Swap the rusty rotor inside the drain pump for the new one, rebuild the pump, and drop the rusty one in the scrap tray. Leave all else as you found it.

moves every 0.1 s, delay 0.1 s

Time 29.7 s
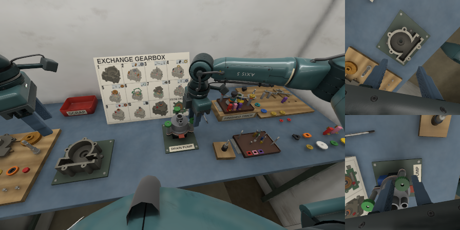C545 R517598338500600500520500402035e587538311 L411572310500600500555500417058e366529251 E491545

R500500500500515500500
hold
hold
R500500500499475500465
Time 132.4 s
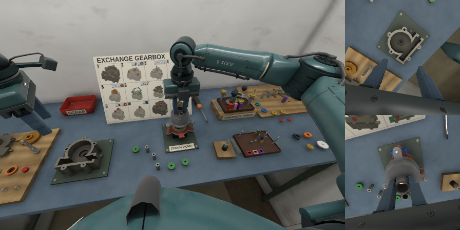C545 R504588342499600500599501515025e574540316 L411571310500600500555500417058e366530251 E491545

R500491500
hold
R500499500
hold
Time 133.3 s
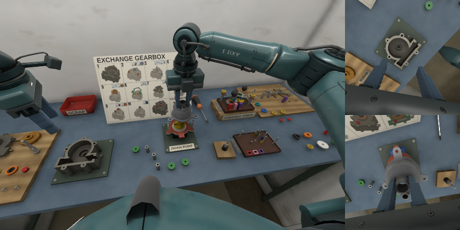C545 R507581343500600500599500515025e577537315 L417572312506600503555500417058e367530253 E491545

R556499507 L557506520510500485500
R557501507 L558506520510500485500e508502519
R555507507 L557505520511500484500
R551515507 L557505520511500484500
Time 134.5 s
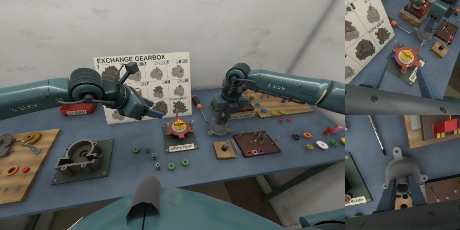C545 R549611348500600499599500515025e605549298 L486582336562567541555500416058e384545281 E491545

L538519515509499487500
L526517511507499490500
L513510506
L504505502
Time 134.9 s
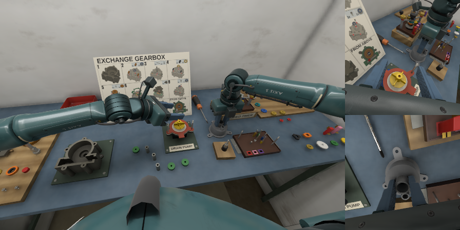C545 R550614348500600500599500515025e605550298 L502590342573549548555500416058e393561285 E491545

hold
hold
L500511499e500504499
L500522499e500511496
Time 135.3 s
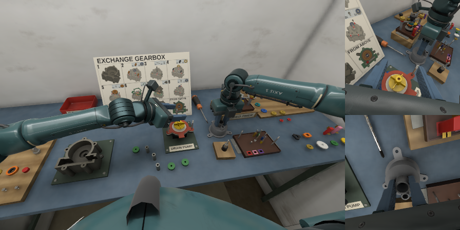C545 R550614348500600500599500515025e605550298 L504591342574547549555500417058e394563285 E491545

L500529499e502516495
L499529500e503517494
L500527500e503515495
L500522500e503512496
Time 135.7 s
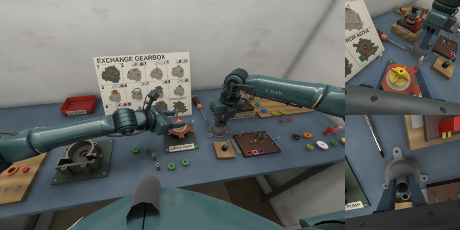C545 R549614348500600499599500515025e605550298 L503601342574547549555500417058e395568284 E491545

L500515500
L499510500
L500506500
hold
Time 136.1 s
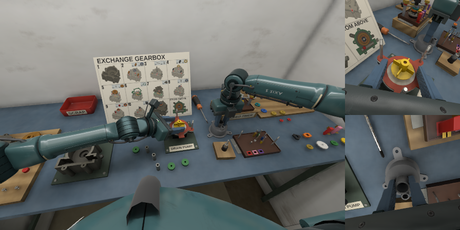C545 R549614348500600500599500515025e605550298 L503608342574547549555500416058e396572282 E491545

hold
hold
L500501500
L500504500
L500506500
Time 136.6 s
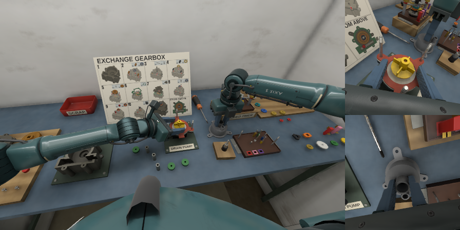C545 R550614348500600500599500515025e605550298 L503609342574547549555500416058e396573282 E491545

L499508500
L499511500
L499514500
R500501501 L499515500
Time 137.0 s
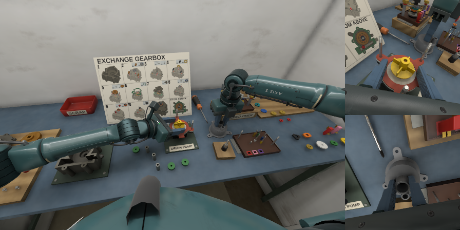C545 R550614348500600500599500515025e605550298 L504610342575545549555501416058e396574282 E491545

hold
hold
R500501501500500500513 L497516500
R500500501 L497517500
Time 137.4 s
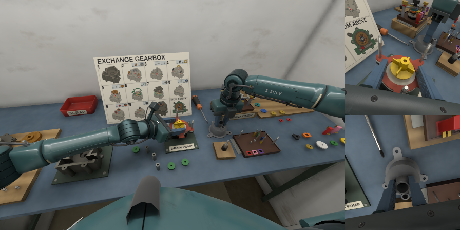C545 R550614348500600500599500515027e605550298 L504610343575544549555500416058e397575282 E491545

L497519500
L497520500
R500500502 L497521499
R500496502 L497521499497499504500
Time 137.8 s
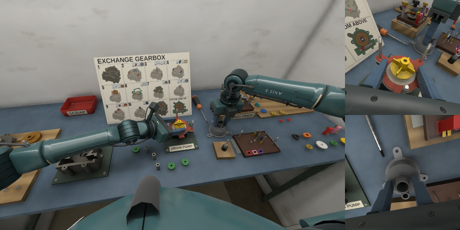C545 R549614348500600500599500515038e605550298 L504610343576543549554500416058e397575282 E491545

R500491501
R500486501 L497522500
R499483501500501500500
R494477501500509500500
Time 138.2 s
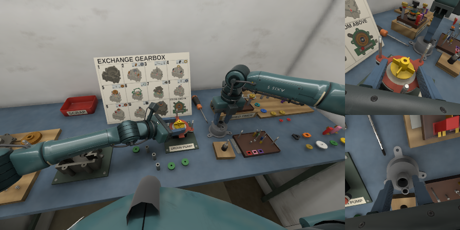C545 R549609348500600500599500515038e605549298 L504610343576542550555500416058e397576281 E491545

R486471500500519500500
R472470498499528500500
R459473497499533499500e477487520
R450479496499534499500e469488524
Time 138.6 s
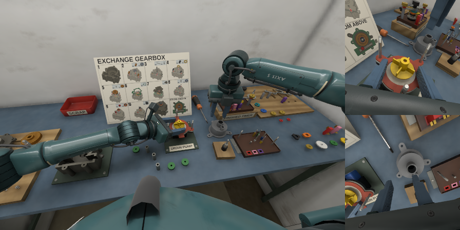C545 R541597347499600500599501485038e603545301 L504610343576542550555500416057e397576281 E491545

R447484495500533499500e466493523 L497523500
R446489495500531500500e463496522
R446493494499531500500 L497523499
R449501495499532500500
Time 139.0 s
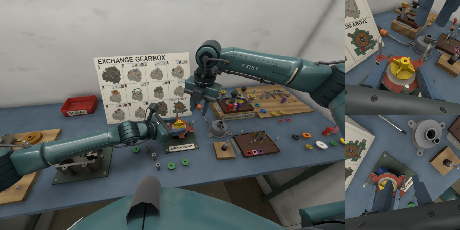C545 R519591344500600501582500442038e589542311 L504610343576541550555500416057e397576281 E491545

R455509496500532500500
R473522498500522500500
R490530500
R500530502
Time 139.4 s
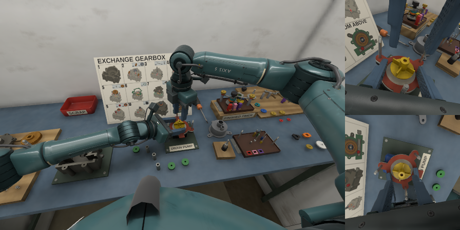C545 R504596342501600500556500417038e575543317 L505610343576541550554500416057e397576281 E491545

R501524502500500501500
R501514502
hold
hold
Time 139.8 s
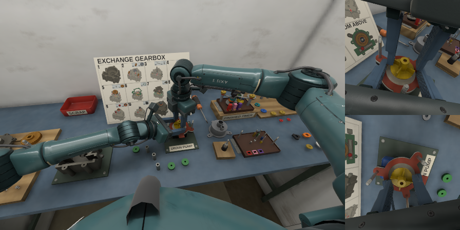C545 R504604342500600500555500417038e575548316 L504610343576541550554500416057e397576281 E491545

hold
R500503502500500500462
R500504503
hold
R499503502
hold
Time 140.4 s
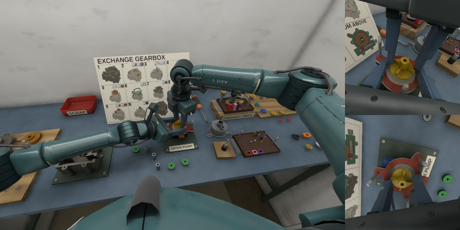C545 R504604343500600500556500417038e575548316 L504610343576541550554500416058e397576281 E491545

hold
hold
hold
hold
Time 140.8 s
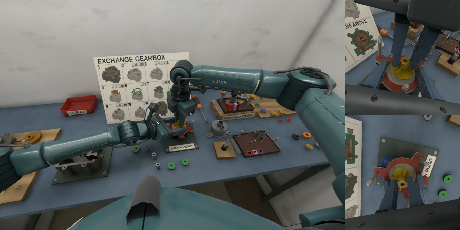C545 R504604343500600500556501417015e574548316 L504610343576541550554500416057e397576281 E491545

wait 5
R500502503
R500502504
hold
hold
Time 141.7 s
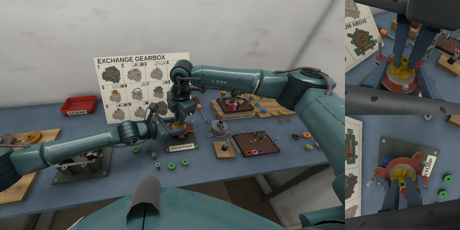C545 R504604343500600500556500417014e574548317 L504610343576541550555500416057e397576281 E491545

R500498503
R500494503
R501491503
R500487503
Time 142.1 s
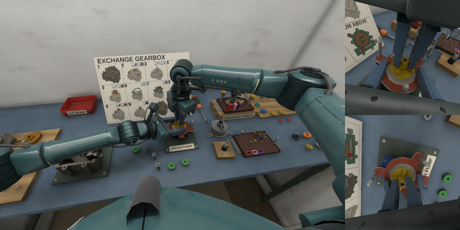C545 R504604343500600500556500417014e574548316 L504609343576541550554500416057e397576281 E491545

R500484503
R500483503
R500484503
R500481503
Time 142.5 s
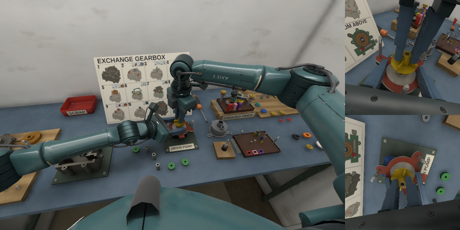C545 R504600343500600500556500417014e575546316 L504610343576542550555500416057e397576281 E491545

R500487502
R501500501
R500507501
hold
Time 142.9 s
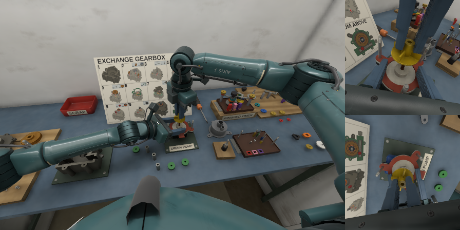C545 R504595343500600501555501417014e575544317 L504610343576541550554500416057e397576281 E491545

R501503500
R507497492
R514495482 L497522500
R522501470 L497515499
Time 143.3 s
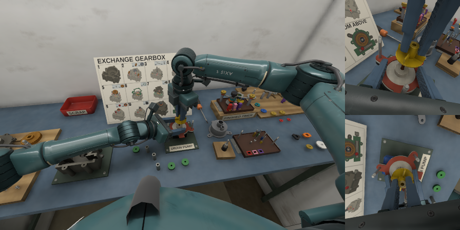C545 R506595341500600501555501417014e576544316 L504610343576541550554500416057e397576281 E491545

R529512461 L497507499
R531521458 L497497499
R529526459499500499500 L498487499
R526534463 L500475500e497481508
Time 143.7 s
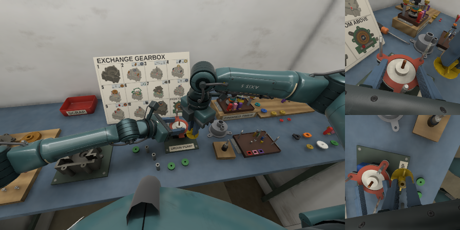C545 R517600325499600501555501417014e589546310 L503608342574546549555500417058e396574281 E491545

R521541469 L500471500
R513541480 L500470500
R506535491e506512494 L499469499499500501500
R502524497 L491467496496501506500
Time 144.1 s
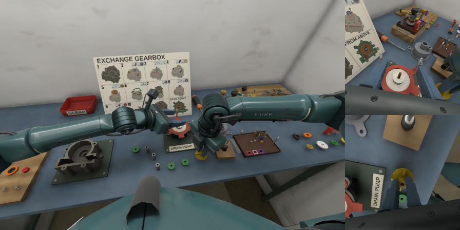C545 R524616314500600500556500417014e598553303 L503596342574547549555500417058e395567284 E491545

R501515499 L480466493492501513500
L465470487489500517500
L454475483488500518500
Re500501500 L447482481488500518500e477460482
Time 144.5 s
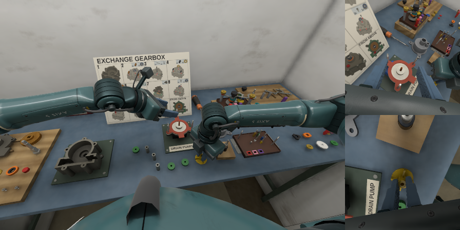C545 R524621313500600501556500417014e598555303 L493583338563565543555500417058e390549286 E491545

L445486480488501518500e478468479
L443490479488501517500e480475477
L441491480489500517500
L441493480489500516500
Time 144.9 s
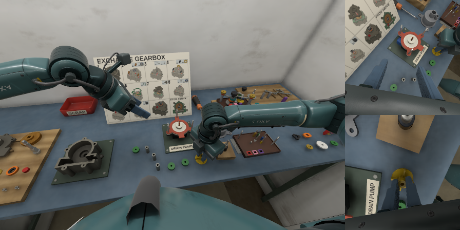C545 R524621313500600501556500417014e598555303 L470576330546584530555500416058e381535277 E491545

L441493480489500516500
L440495480489500516500
L440496480490500516500
L439498480489500517500
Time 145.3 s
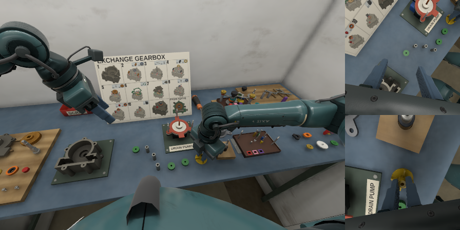C545 R524621313500600500556500417014e598555303 L446573321526595517555500416058e374531267 E491545

L441500481489499517500e491493481
L452506485490499515500
L465510489492500512500
L481509494495500508500
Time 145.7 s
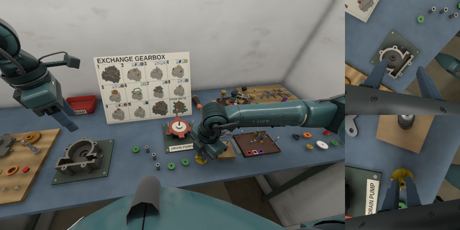C545 R524621313500600500555500417014e598555303 L424573314505600503555500416058e370528259 E491545

L493504498
hold
hold
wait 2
L500501502
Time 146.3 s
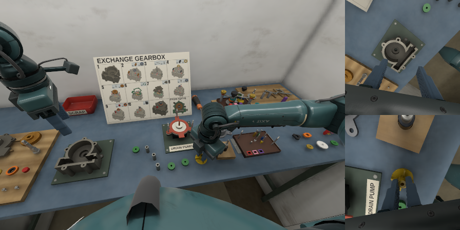C545 R524621313500600501556500417014e598555303 L421575313500600500555500416058e370529259 E491545

hold
hold
hold
R500502501499500500519
R500500501
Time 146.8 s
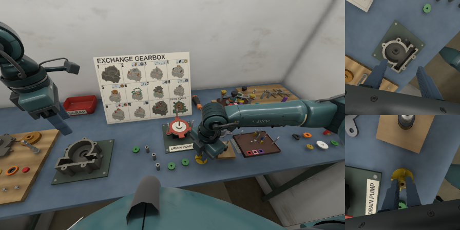C545 R524621313500600501556500417014e598555303 L421575313500600500555500416058e370529259 E491545

R500494500
R500485500500499500500
R499475501500493500500
R498467503500486500500
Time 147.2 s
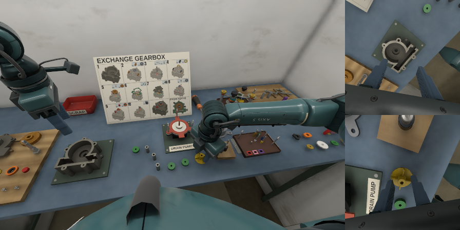C545 R524618313500600500556500417033e598554302 L421575313500600500555500416058e370529259 E491545

R495459507500479500500
R491456513500474500500
R484461523500471500500e482478514
R478470531500471500500
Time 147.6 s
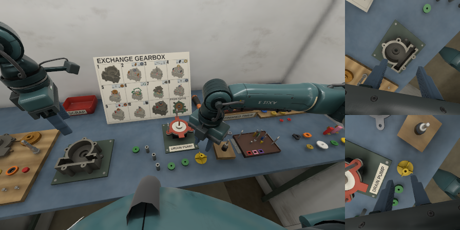C545 R522602316500600500576500435033e597547305 L421575313500600500555500416058e370529259 E491545

R474482538500473501500
R471493541500475501500
R471504542500474501500
R473514538501472500500
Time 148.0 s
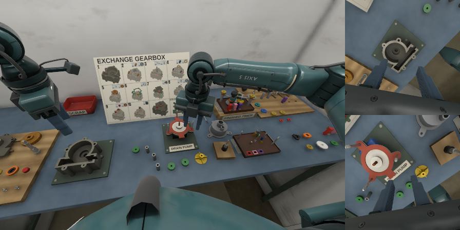C545 R512594331500600499595500469033e585543312 L421575313500600500555500416058e370529259 E491545

R481529528501472500500
R489539516501474501500
R497536507501483501500
R500526502501492500500
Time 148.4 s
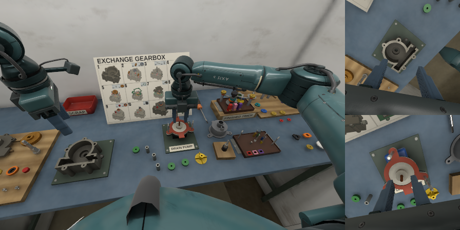C545 R504604343500600499600500508033e574547316 L421576313500600500555500416058e370529259 E491545

R500513500
hold
hold
hold
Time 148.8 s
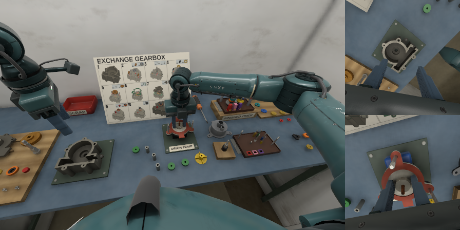C545 R504610343500600500599500515033e574550316 L421575313500600500555500416058e370529259 E491545

R501499498
R501499497
hold
R500499499
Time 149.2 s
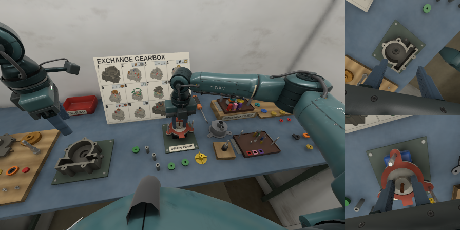C545 R504610342500600500599500515033e574550316 L421576313500600500555500416058e370529259 E491545

hold
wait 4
R500499499
hold
hold
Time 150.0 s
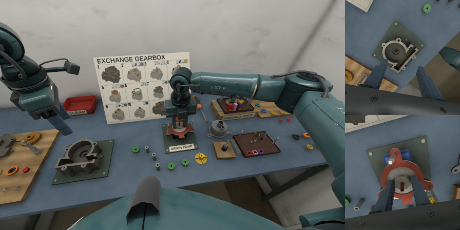C545 R504610342500600500599500515033e574550316 L421576313500600500555500416058e370529259 E491545

hold
R500500500500500500467
hold
hold
hold
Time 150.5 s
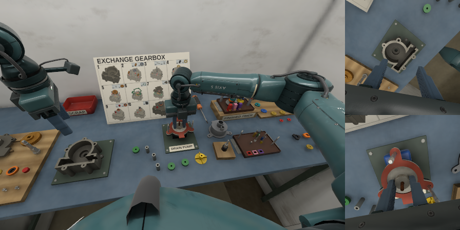C545 R504610342500600500599500515028e574550316 L421576313500600500555500416058e370529259 E491545

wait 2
R500493500
R500485500
R500479500
R500478500
